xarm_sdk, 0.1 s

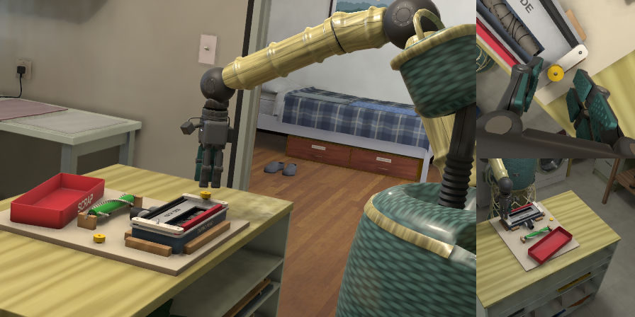R 773 -110 126, 1 0 -100, 88 -47 1, 45. Camera -547 1063 575, 70 -68 -22, -67 -73 11
arm.set_servo_cartesian([773.1, -110.1, 126.0, 179.6, -0.2, 62.1])
arm.set_gripper_position(345)

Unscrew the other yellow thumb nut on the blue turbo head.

arm.set_servo_cartesian([773.3, -110.3, 106.0, 179.7, -0.2, 62.2])
